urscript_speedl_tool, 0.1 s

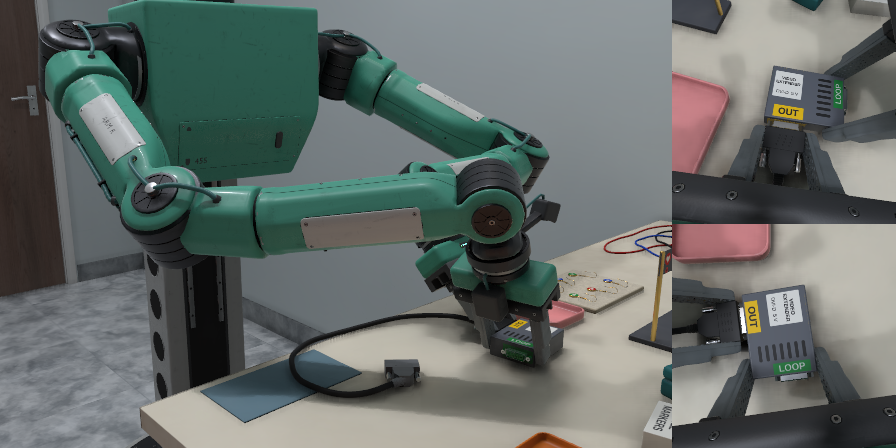R 215 324 730, 26 92 30, 75 1 -66, 60. L 210 323 803, 50 74 -45, -68 2 -73, 39. Camera 346, 0 23 97, 100 1 0

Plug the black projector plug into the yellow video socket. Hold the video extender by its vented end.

speedl(in_tool([-0.007, 0.005, 0.002, -0.01, -0.01, 0.03]), a=5) # right
rq_move(93) # right
speedl(in_tool([0.001, 0.000, 0.004, 0.00, 0.00, 0.00]), a=5) # left
rq_move(142) # left
